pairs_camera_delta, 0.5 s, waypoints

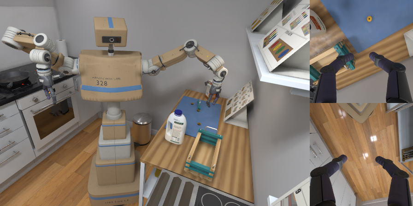R -561 -18 964, -7 87 49, 73 39 -57, 62, tips 0 -40 146, 0 39 147. L 381 9 1196, -5 84 54, 78 -31 55, 33, tips 0 25 146, 0 -24 146. Base. Camera 837, 7 -86 -50

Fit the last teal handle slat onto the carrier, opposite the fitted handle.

R: position x=+0 y=+0 z=+0 rotation rx=-0.1 ry=+0.0 rz=+0.0 thumb thumb_x=+0 thumb_y=+0 thumb_z=+0 index index_x=+0 index_y=+0 index_z=+0 | L: position x=+19 y=-41 z=+193 rotation rx=+3.7 ry=+18.6 rz=+12.3 grip=-1 thumb thumb_x=+0 thumb_y=+0 thumb_z=+0 index index_x=+0 index_y=+0 index_z=+0 | base forward=+0 left=+0 turn_left=+0.0
